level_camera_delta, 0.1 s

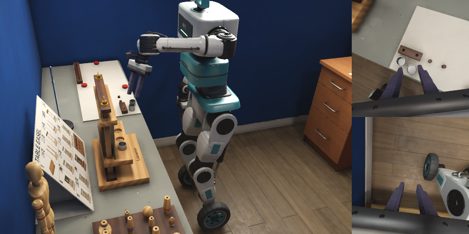R 78 1261 1922, 0 100 0, 29 0 -96, 36. L -198 851 1546, -24 93 -28, -75 1 66, 43. Base. Camera 1728, 1 54 84, 100 -3 0

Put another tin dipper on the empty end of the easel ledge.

L500511500 B500500500
